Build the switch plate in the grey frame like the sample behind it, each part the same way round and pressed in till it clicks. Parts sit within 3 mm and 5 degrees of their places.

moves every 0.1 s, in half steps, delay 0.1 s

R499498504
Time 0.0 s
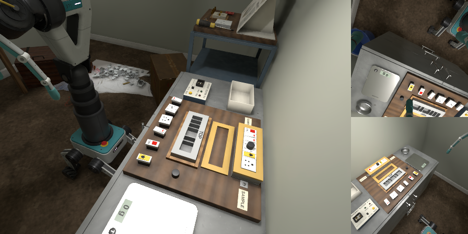C543 R416562325500600500538500593175t500404700i583548700m417548700e330482349

hold
R497500501
R494506498503498497500e487524484
R491512497506496496500e477540475
R488520493508494495500e471558464
R486528493509492493500e468572454
R488536491512490491500e468586448
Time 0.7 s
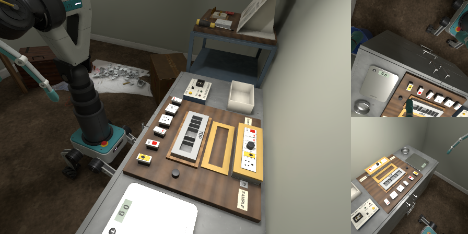C543 R415564324502600503536497593175t500404700i583548700m417548700e328486346

R492546493514486492500e471600440
R501554496514482490500e480614433
R512560502514476490500e493624427
R523564506514472490500e507630424
R536564513512468491500e526632422
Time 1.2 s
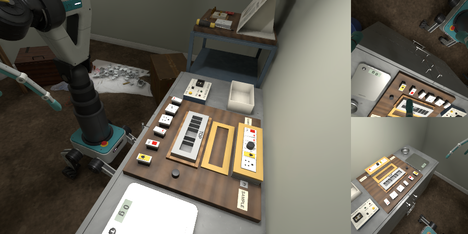C543 R415573323508599513525485596175t500404700i583548700m417548700e322507334

R551564519509464493500e546632421
R563558525507460494500e564626423
R574550531504456495500e582612428
R582542537499454496500e599594434
R587532541494452498500e611578441
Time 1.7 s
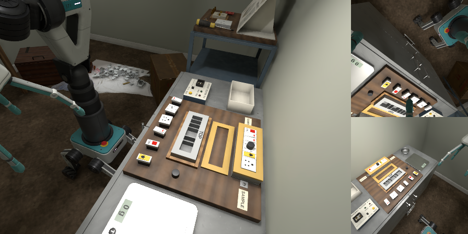C543 R425587327508597523499477597175t500404700i583548700m417548700e332534317

R589520543490452498500e619564450
R589510543486454497500e620546457
R585502540484456498500e617526466
R580494538479460499500e613508476
R572488535479462499500e606494484
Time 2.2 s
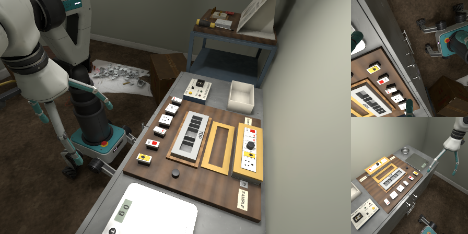C543 R443592335503598518466484593175t500404700i583548700m417548700e358547307

R563482532479468499500e595490490
R552480527481472499500e579486495
R541482521483478500500e565486498
R532484516485482499500e547486500
R521488512e527486501
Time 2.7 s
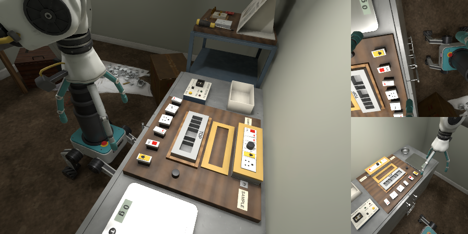C543 R456589339500600504445496584175t500404700i583548700m417548700e379545304

R512492509494494500500e511492500
Re500496500
hold
R499498504
hold
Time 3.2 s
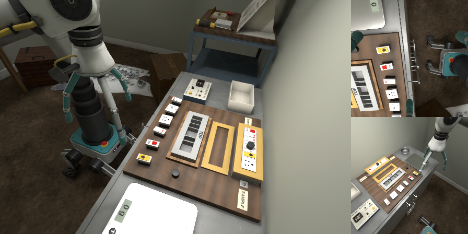C543 R459588340500600500441500581175t500404700i583548700m417548700e383543305

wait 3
R498496506
R498494506
R498494506
hold
hold
R506500507500496500500t500502500i498499500m502499500
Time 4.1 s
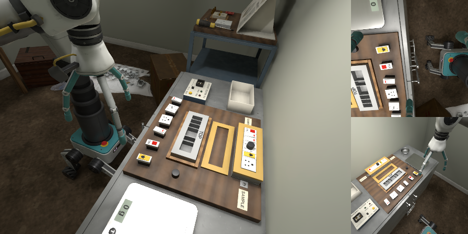C543 R459588341500600500441500581175t500404700i583548700m417548700e383543305

R514504509500494500500t500508500i493496500m507496500
R526508512500488500500t500512500i490494500m510494500
R534512512500484500500t500511500i490495500m510495500
R543518516500480500500t500511500i491495500m509495500
R551524519500478500500t500511500i491495500m509495500
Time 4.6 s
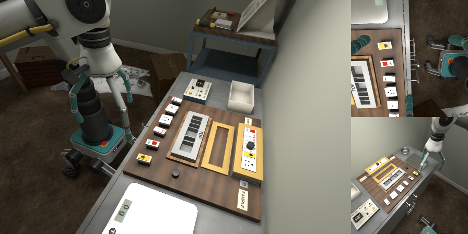C543 R463589342500600500436500576151t500418700i571541700m429541700e387543305

R554528520500476500500t500511500i491494500m509494500
R554530522501474498500t500511500i491494500m509494500
R552532521499474497500t500511500i490494500m509494500
R552534521499474497500t500511500i490495500m510495500
R551536519498474499500t500511500i490495500m510495500
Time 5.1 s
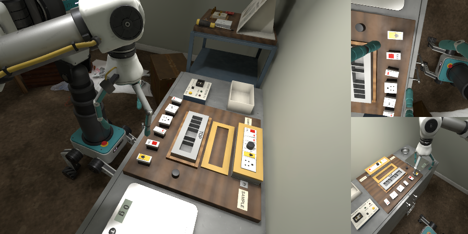C543 R474596346500600500423500564114t500437700i555532700m444532700e397545306

R549540518500474500500t500511500i490494500m510495500
R545544517500474500500t500511500i490494500m510494500
R541546515501474498500t500512500i490494500m510494500
R537550516501474498500t500512500i490494500m510494500
R533552514499474497500t500512500i490494500m510494500
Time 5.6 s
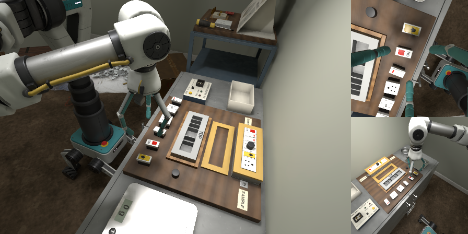C543 R484605349499600500413499548076t500457700i539523700m461523700e406549309

R527554512499474497500t500512500i489494500m511494500
R522556510498474499500t500511500i489494500m511494500
R514550507500478500500t500506500i495497500m505497500
R509544505500482500500t500503500i496497500m505497500
R503534503501486498500t500507498i492495498m508495498
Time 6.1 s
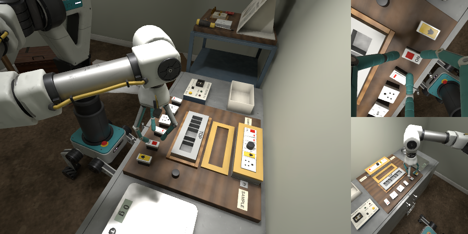C543 R489617351500600500405500532044t500473700i525514700m475515700e411553310

R501524503501490498500t500501500i498499500m502499500
R499514504t500498500
R499504504500496500500
R499500502
hold
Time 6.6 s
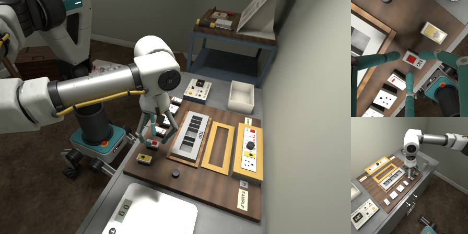C543 R490621351500600500403500526040t500474699i522513700m477513700e411556310

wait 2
R499506504
R499516504498502499500
R499524504
R499524502
R499520502
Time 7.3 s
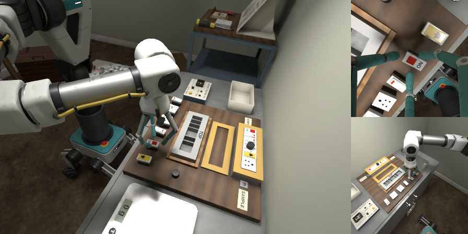C543 R490623351500600500404500526040t500473699i523513700m477513700e411557310

R499514502
hold
hold
hold
Rt500505500i495497500m505497500
